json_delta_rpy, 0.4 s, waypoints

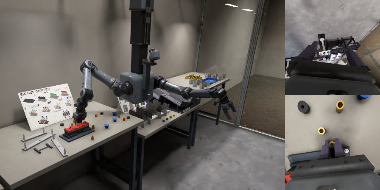R 19 -654 874, -29 -4 -96, -12 99 -1, 18. L 807 307 978, 43 37 -83, -9 93 36, 94. Base. Camera 1464 -1425 1658, -67 68 -31, 70 71 5

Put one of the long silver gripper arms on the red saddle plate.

{"right": {"position": {"x": 14.1, "y": 44.2, "z": 29.8}, "rotation": {"roll": 0.0, "pitch": -0.5, "yaw": -12.8}, "grip": 0.00}, "left": {"position": {"x": -0.2, "y": 0.3, "z": -0.1}}, "base": {"forward": 0.0, "left": -0.1, "turn_left": 0.0}}
